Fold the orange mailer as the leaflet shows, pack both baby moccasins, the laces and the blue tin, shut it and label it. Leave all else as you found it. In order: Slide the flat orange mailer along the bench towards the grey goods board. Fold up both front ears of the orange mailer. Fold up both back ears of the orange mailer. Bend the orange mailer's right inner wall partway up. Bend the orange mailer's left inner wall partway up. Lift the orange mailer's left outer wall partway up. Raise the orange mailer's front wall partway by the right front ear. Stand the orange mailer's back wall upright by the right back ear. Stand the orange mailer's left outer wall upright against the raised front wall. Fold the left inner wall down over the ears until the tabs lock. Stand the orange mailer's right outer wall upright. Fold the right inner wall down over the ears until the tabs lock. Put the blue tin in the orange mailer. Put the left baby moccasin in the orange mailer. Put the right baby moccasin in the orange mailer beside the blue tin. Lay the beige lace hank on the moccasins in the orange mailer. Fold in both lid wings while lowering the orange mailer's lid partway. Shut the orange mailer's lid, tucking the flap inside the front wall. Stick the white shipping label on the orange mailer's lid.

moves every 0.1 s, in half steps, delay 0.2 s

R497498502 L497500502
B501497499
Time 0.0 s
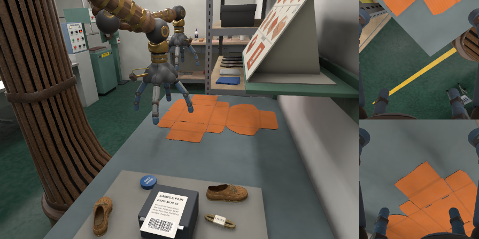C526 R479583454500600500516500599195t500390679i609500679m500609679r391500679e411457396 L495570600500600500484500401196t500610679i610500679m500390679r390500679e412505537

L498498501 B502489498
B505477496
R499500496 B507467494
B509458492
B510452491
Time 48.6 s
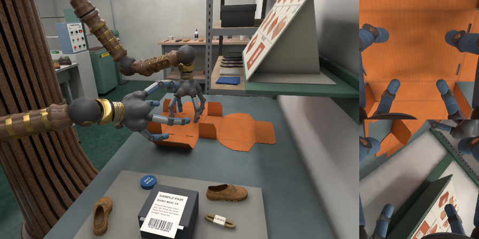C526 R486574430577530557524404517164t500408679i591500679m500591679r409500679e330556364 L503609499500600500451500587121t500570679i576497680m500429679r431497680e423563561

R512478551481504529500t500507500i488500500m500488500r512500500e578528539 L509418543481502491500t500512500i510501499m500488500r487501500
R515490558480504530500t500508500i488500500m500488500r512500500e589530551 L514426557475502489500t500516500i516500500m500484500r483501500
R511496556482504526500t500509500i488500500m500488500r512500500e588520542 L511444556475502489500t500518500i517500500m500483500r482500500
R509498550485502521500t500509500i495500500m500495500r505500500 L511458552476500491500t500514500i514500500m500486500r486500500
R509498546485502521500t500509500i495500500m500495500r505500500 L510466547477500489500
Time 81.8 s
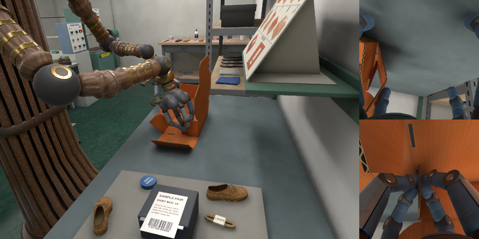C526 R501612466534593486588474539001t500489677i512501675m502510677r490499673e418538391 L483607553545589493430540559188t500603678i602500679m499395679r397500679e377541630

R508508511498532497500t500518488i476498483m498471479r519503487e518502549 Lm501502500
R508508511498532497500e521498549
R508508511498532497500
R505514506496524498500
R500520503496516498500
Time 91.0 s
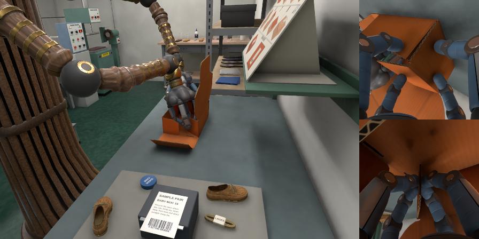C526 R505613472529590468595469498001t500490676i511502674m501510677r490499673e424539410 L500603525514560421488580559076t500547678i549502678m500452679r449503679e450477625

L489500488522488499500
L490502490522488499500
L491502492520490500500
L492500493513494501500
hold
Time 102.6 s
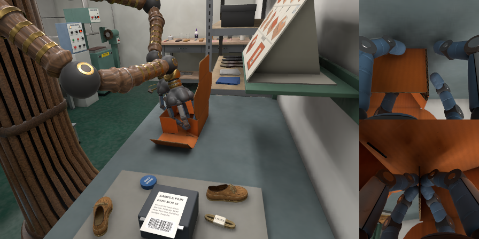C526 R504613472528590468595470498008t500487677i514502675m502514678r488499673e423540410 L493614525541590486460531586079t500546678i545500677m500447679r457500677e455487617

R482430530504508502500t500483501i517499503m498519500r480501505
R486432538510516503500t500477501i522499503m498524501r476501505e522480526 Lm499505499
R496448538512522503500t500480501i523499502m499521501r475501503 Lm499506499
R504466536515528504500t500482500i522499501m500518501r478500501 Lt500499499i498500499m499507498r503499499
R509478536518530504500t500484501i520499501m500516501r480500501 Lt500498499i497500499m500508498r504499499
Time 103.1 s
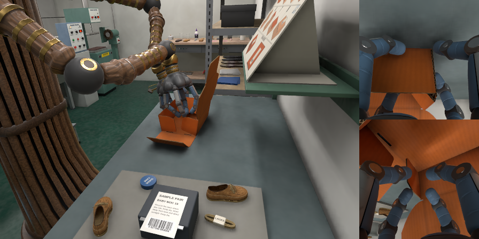C526 R500598480525592471595471489049t500466678i532501678m500534678r466500678e426538412 L493614526540591487459530586074t500546678i545500677m501452678r456501677e455487617

R512480533518528504500t500490500i512500500r488500500 Lt500497499i496500499m500509497r505499498
R512482533518528504500t500495500i505500500r496500500 Li496500499m499510497r506499498
R512482533517530503500r501500500 Lt500497499i496500499m499510497r507499498
R512484533517530503500 Lt500497499i495500498m499511497r508498498
R512486533520528503500 Lt500497499i495500498m499511496r509498497
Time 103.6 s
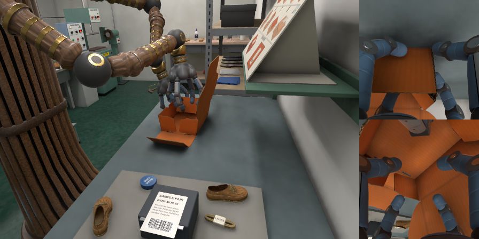C526 R504592490513597481589480458086t500447679i554500679m500552679r445500679e429536421 L493614526540591488459530586069t500543676i541500676m501455677r457502676e455487617

R513490535520528503500e511490525 Lt500497499i494499498m499512496r510498497
R514494537517528503500e512486526 Li493499498m499513496r511498497
R516496538517528503500 Lt500497499i492499497m499513495r512498496
R517500540520530503500 Li491499497m498513495r513498496
R517504540520530503500 Lt500497499i490499496m498514495r514497495
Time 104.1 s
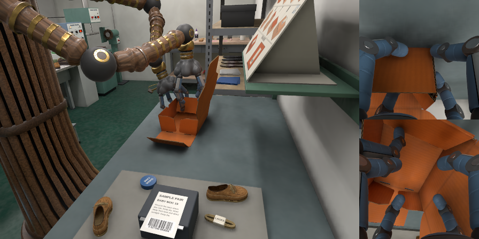C526 R508589501506600494574491433085t500448678i554500679m500553679r446500679e431533429 L493614526540591487459530586061t500539675i540501676m502458676r458503676e455487617

R517506540518528501500 Li489498496m498514495r515497494
R517506540518528501500 Lt500497499i489498496m498515495r516497494
R516506538517526503500 Li488498495m498515494r517497493
R509504523510516500500 Lt500497499i487498495m498516494r518497493
Lt500496498i486497494m498517493r519497492
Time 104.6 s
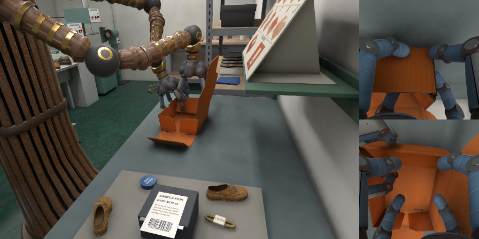C526 R513591513503599510552507415086t500447679i554500679m500553679r447500679e432532437 L493614526540591487459530586055t500536674i538503675m502461676r459503676e455487617

Li486497494m498518492r520497492
R498498497502500499500 Lt500496498i485497494m498518492
Lt500495498i484497493m498519492r522497491
R497504502t500502500i498500500m500497500r503500500 Lt500494498i483496493m497519492
R496534518497504500500t500504500i495500500m500495500r505500500 Lt500494497i483496492m497520491r524497489
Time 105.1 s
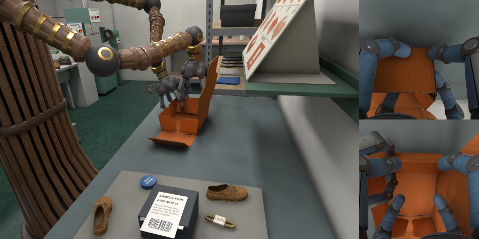C526 R514592515504599513547510412086t500447679i554500679m500553679r447500679e432532439 L493614526540591487460530586052t500534674i536504674m503463675r459503676e455486617

R495564534494506502500t500504500m500495500 Lm497519491
R496574528488504504500t500504500i495500500m500495500r505500500
R496570515484502505500t500504500i495500500m500496500r502497501 Li485496493m496517492r523496490
R494560505484502502500t500501500i497500499m500497499r500497500
R490550503492500499500t500506498i489500497m500488496r510497497 Lr520494491
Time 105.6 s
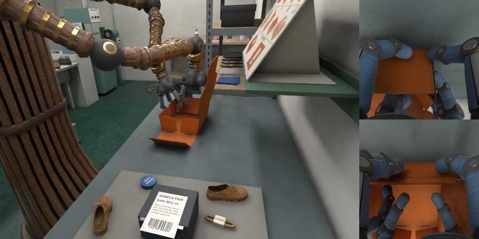C526 R515605520501600506545505411074t500453678i548500679m500547679r457503678e432529448 L492614526540591487460530587046t500533673i533504673m505467674r461505675e455487617

R488538501499500496500t500503500i496500500m500496500r501497500 Li488496495
R490522500507500490500t500503501m500502501r498497501 Lt500497499m494513494
R490518500512498489500t500502502i504500502e486538461 Lm494511494
R490518500513498491500t500503501e486538461 Lm494510495
R491516502515498489500t500505500e482540461
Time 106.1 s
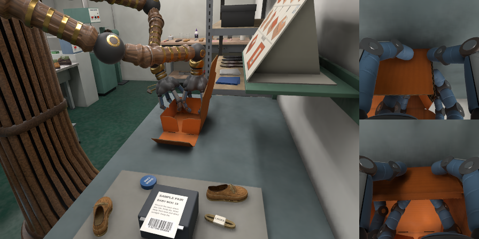C526 R515612521499600504544504410066t500458679i542500678m499543678r458506678e433525456 L492614526541590487460530587042t500532672i531504672m506471673r464507675e454488617

R491512504515500489500t500506500e480540463 Lm494511494
R490512503515500489500t500505500
R490514503513500491500t500503499i494500499m501495499r503494500 Lm494510495
R492516503514500492500t500504497i491500497m501491497r506494499 Lm494509496
R494516505514500492500 Lm494508496
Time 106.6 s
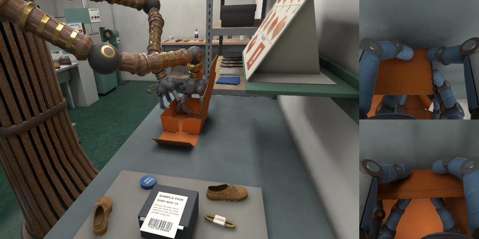C526 R515613521503599515545512411061t500465679i545500679m499546679r458506677e431532448 L492614526541590487460530586039t500531672i531504673m506472672r464507675e454487617

R492518506514500492500t500504498m500493498 Li488496494r518494491
R492518506514500492500m500494499
R492520506516498491500t500505498i494501498m500493499r505494501 Lm496506497
R494520505517498493500t500506498i493501498m500492499r506494501
R495522506517500493500t500507497i491501497m500491498r507494500 Li488497494m497505498
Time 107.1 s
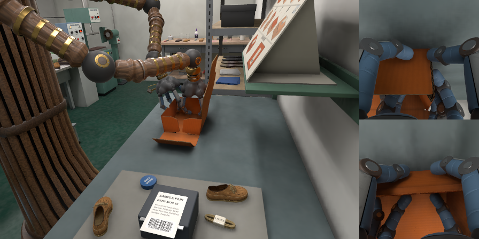C526 R515614521507597524545518412059t500465678i541499678m500543677r460506675e427538442 L492614526540591488459530586038t500531672i531504672m505474671r465507674e455487617

R493524508517500493500i490502496m501490497r508495500 Lr518495492
R494526509517500493500t500509496i489502496m501489497r509495500
R494526509517498493500t500510496i488502495m501489497r510495500 Lm498504499
R494526509514498492500i487502495m501488497r511495500 Lm499503499
Rt500511495i486502494m502487496r512494500 Lr517496492
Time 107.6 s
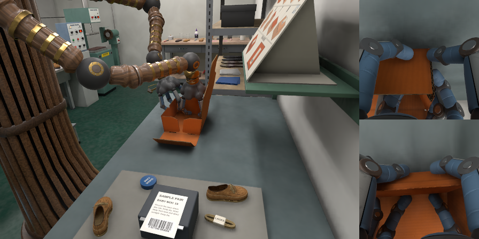C526 R515614521510594533545525414058t500464679i541498678m498541676r461505673e423543438 L492614527540591488459529586037t500531672i531504672m504475671r465506674e455487617

Rt500512495i485502494m503486496r513494500
Rt500513494i484503493m503485495r514494499 Lm500503499
Rt500514494i483503493m503484495r515494499 Li488498494
R495524511508498494500i482503493m503483495r516494498 Lm500502499r517497492
R495522514496498498500t500515493i481503492m503482495r517494498 Lm501502499
R497520517482498503500t500515493i480503492m503482494r518494497 Lt500497498
R499520518475498506500t500515493i480503491m504482494r519493496
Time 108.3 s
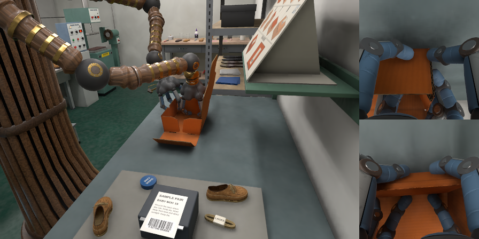C526 R515614521511594533545525414055t500465678i539497677m497539675r461506673e423543437 L492614527540591488459529586036t500531672i531505672m504475671r465507674e455487617

R497516517475498506500t500515493i481504491m504482493r520492494 Lt500489497i482497493m500510497r522495491
R495514511484500502500i483504492m504481492r521492493
R494512505496500498500t500513494i484504493m504479491r522491492 Lm499511496r520494492
Rt500512494i483504493m504478491r523490492 Lm499512494
Rt500513494i482504492m504477490r524490491 Lr520494491
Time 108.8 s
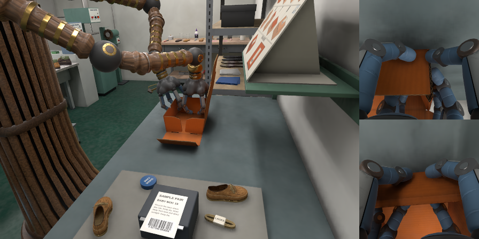C526 R516615523503599512545509411047t500471675i531496674m496537676r463510675e431531451 L492614527540591488458530586032t500527672i526505671m506476672r469508674e455487617

Li487496493
R492512503503500498500t500514492i480505490m504477489r525490489 Lm498511494
R492514499515500494500
R491516494528500491500 Lr520494490
R490518493535500490500
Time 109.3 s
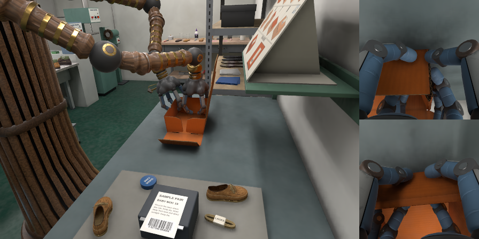C526 R516615523504599512545509411045t500472675i531495674m496536675r464510675e431531451 L492614527540591488459529586031t500527672i524506672m507476672r469508674e455487617

R490522493536498488500e455558442
R489522495538498487500 Lm498509495
R488522497533498488500t500518491i478508488m502481493r520490494
R490520500514498495500
R490516507496500501500 Lm497508496
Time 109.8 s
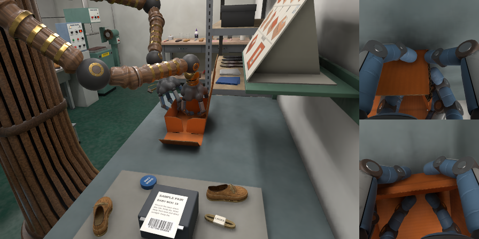C526 R516616522512592536546527415045t500468677i532490675m497532671r469511670e422544437 L492614527540591488458529586028t500526672i524505671m507479671r470508674e455487617

R491516512488500504500
R494516512482500506500
R494514512479500508500 Li489496494m496508496
R494514509477500509500i483509492m504480492r520488492
R493512508486498505500
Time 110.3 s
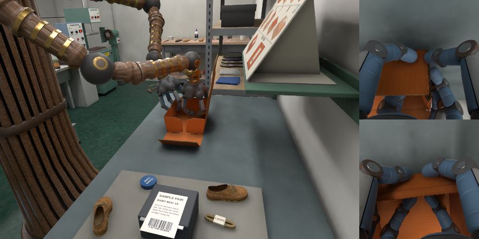C526 R516616522508597524545518412043t500470676i529491673m496533673r468512672e426538443 L492614527540591488459529586028t500526672i524506671m507478671r470508674e455487617

hold
Rt500512494i487508495m504478490r521487491
hold
R491512502503500500500
R490514500515500497500
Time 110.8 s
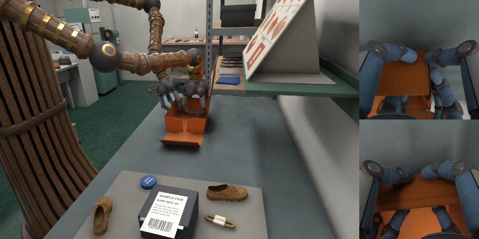C526 R516616523505599513545509411041t500473674i526492672m496534674r469513673e430532451 L492614527540591488459530586028t500526672i523506671m507478671r471508674e455487617

R490516497527500493500
R490516493533500491500t500513494i486508493m504479491r519487492 Lr519494491
R488518494535500490500e457556445 Lm496508496
R489520495537500490500t500515492i483510491m503481492
R489520495533498491500 Lm496507497
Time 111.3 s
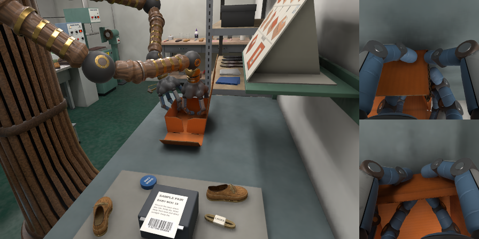C526 R516616522510596527545520413042t500471676i528490674m497532673r470512672e425540441 L492614527540591488459529586027t500525672i523505671m507479671r471508674e455487617

R490518500513498498500 Lt500494497m497506497
R490514507495500504500
R490514510486500505500
R493512510482500509500
R493512510477500509500
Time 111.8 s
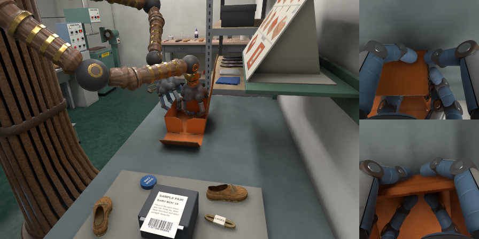C526 R516616522512594533546524415041t500470677i527489673m496531672r472512671e423543438 L492614527540591488459530586026t500525672i523505671m506479671r471508674e455487617

R493510510477498509500i486510493r517487492
R493508508485498506500i488509495m504480491r518487492 Li490496495m496507497
Rt500512494i489508495m505479490r518487491
R491508502
Rt500510495i490508496m504478489r518487491
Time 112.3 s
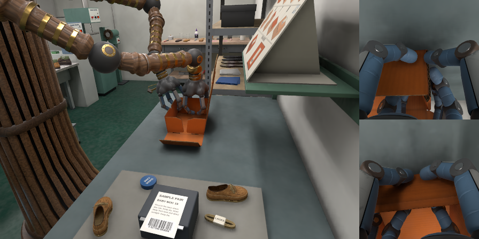C526 R516616523504599512545509411039t500474674i524491671m496532674r472513672e430531451 L492614527540591488459530586026t500525672i523505671m506479671r471508674e455487617

R491508502504500499500
R490510500515500497500
R489512495527500493500 Li490497495
R488514494533500491500
R488516494533500491500 Lm497507496
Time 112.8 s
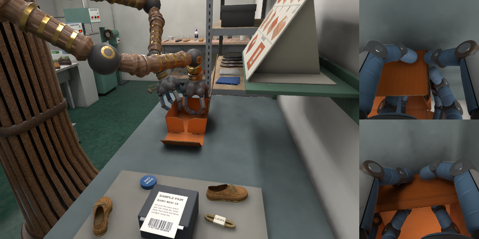C526 R516616523506598517545512412039t500473674i525491671m496532674r473513672e429534448 L492614527540591488459530586026t500524672i523505671m506479671r472508674e455487617

R488516494535500490500t500513493i487510493m502481491r515489494e457550452
R489516495531498492500i485512492r513489496 Lr518494491
R490514500512498499500t500515492i484512492m502485495r512488498 Lt500495497
R490510507494500505500 Lr516495491
R491510512483502507500
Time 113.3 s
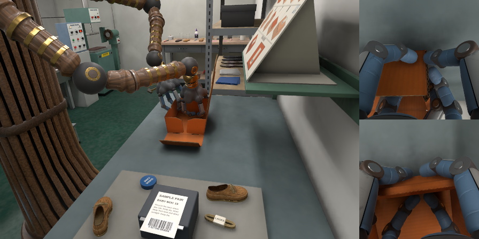C526 R516617522514591539547529417038t500471676i527488673m496529670r476513668e420546435 L492614527540591488459530586025t500523671i523505671m506479671r473507673e455487617

R492508513477500509500i487510493m504484494r512487496
R494508512475500511500 Lm498506497
R494506509475500511500t500512494i489508495m504482492r513486494
R493504508485500506500t500510495i491508496m504481491r514486493 Lr515495492
hold
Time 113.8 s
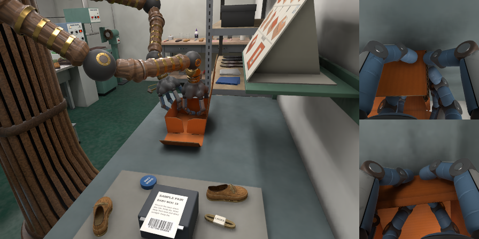C526 R516617522507598520545515412036t500474674i523491671m496529673r476514671e428536445 L492614526539591488459529586024t500523671i522505671m506480671r473507673e455487617

R491504502500500500500i493507497m503480489r514487492
hold
R491504502503500500500
R490506500515500497500
R489508495526500491500t500508496i493507498m502480488r514488492 Lm499507497
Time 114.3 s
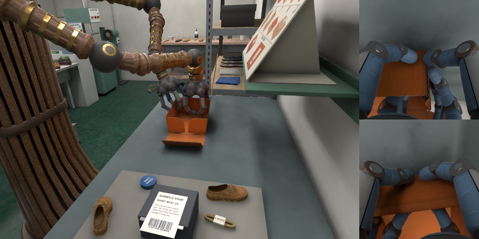C526 R516617523505599513545509411035t500475674i523491670m496529673r477514671e430531451 L492614526540591488459530586024t500523671i522505671m506479671r474507673e455487617

R487510492530500490500
R488512494533500491500 Lm500507496
R488512494535500490500i490509495m501482490r511489495
R489512495531498492500i489510495m500483492r509490497
R492508499510500500500 Li490497494m499505497r512496493
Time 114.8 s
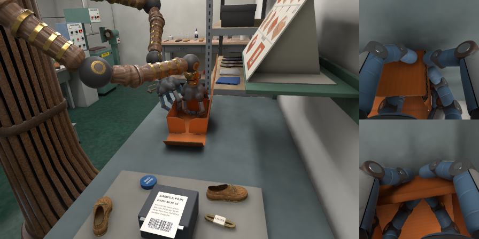C526 R516617522512594533546524415034t500474675i525489672m497527671r479512668e422543438 L492614526540591488459529586023t500523670i523504671m506480671r474507673e455487617

R492506506489502505500e523478518 Lm499504498
R493506510480502507500 Li489497494r511496494
R493504510475502511500i491508496r509491497
R493502510474502512500i492507497m502483491 Li489496494
R495502511473500510500t500508496m502483490r510491495
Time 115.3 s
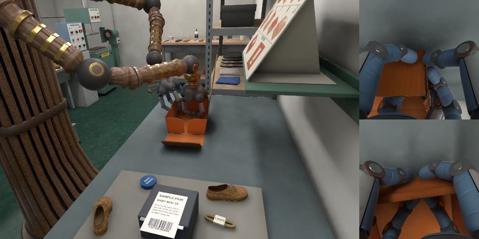C526 R516617522511595531547522414033t500474675i523490671m496527671r479512668e423542439 L492615526539591488459529586021t500522670i522505671m507481670r476506672e455487617

R493500508482500506500t500507497i494506498m501482489 Lr510496495
hold
Rt500510497i491506497m500478488r514491494 Lm499505497
Rm500478487
Rt500510497i490506497m499477487r515491493 Lt500498499i491498495m499504497r507497496
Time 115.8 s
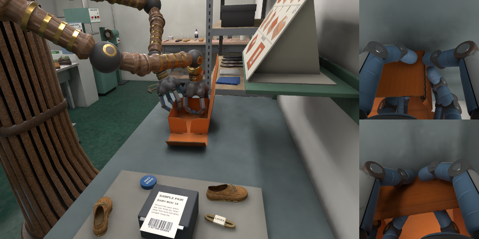C526 R516618523504599513545510411030t500476673i522490671m497526672r480513668e430532451 L492615526540591488459530586022t500522670i522504671m507480671r477507672e455487617

Rt500511496i489506496m499475485r516491492 Lt500499500i497500499m500501500r502499499
Rt500512496i488506496 Lt500501500i501500500m500499500r499500500
Rt500512495i488506495m499475484r517491491 Lt500502500i502500500m500498500r498500500
Rt500513494i487505495m500474483r517491490 Lt500503500i502500500m500498500r497500500
Lt500503500i502500500m500497500r497500500
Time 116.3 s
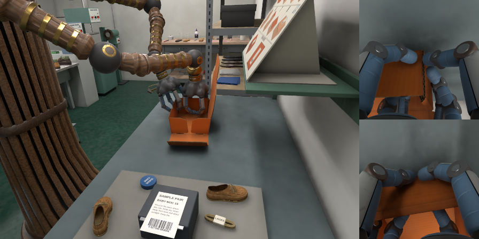C526 R516617523504599513545510411026t500478675i521490672m496524673r482513669e430532450 L492614526540591488459530586022t500522670i523504671m507480671r477507672e455487616

Rm500475483r518492490 Li502499501m500497501r497500501
Li502499500
hold
Rt500511495i490505496m499475483r517494490
L497494500
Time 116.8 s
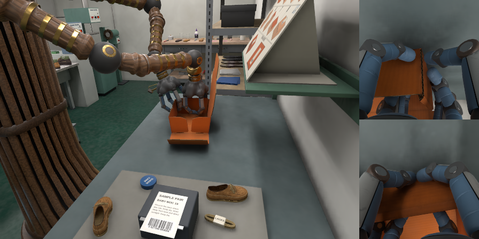C526 R515618523504599513545510411021t500481675i517490672m497521672r484512669e430532450 L493614526540591488459530586029t500525670i527505672m507477671r473507672e455487616

Rt500508497i494504498m498478485r514495492 L492474499i499500500
Rt500505498i499504500m498483489r510496494 L487452499
Rt500508497i496504499m497480487r513496493 L484442502t500505504i504499503m497492503r494498503
Rt500505499i500504501m498485491r509497496 L483442500t500510506i509497505m495487505r490496504e500456510
Rt500505498r509497495 L484444499t500512507i511497506m495487506r489495505e502454506
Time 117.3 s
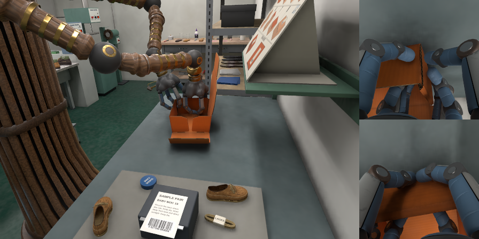C526 R515618523504599513545510411019t500481676i517490672m498520672r485511669e430532450 L492609526540591488459530586030t500525670i527504671m507476671r473507673e455483618

Rt500507497i497503499m498483489r512497494 L487448499t500509504i509498504m496490504r492496503e501458504
Ri496503499 L490468500t500506502i506499502m498494502r495497502e501472502
Lt500504501m499496501
Rt500508497i495503499m497480488r514498493 L499498498t500502501i502499501r498499501
Rt500511495i492503496m497477485r516498490 Lt500501501
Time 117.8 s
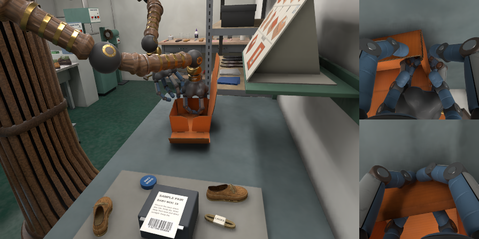C526 R515618523504599513545510411020t500481677i517490673m497520673r485511670e430532451 L488596527540591488459530586059t500539678i539501678m501461678r461501678e454472620

Rt500514493i488503493m497473481r520498487 L498496497499500498500t500499501i499499501m499501501r502500501
R495496494500504500500r520498486 L491486494496498495500t500496500i495500500m499504500r505500500
R495496489500506500500t500513493i489502494m496473480r521499486 L487476492492496493500t500495500m500504500
R495496486500506497500t500510495i493502498m494476483r518499489 L491480492488492491500t500495500i495500500m500505500r506500500
R495498486502508499500t500506498i498503500m495482489r512498494 L500490493486490488500t500495500i495500500m500504500r505500500
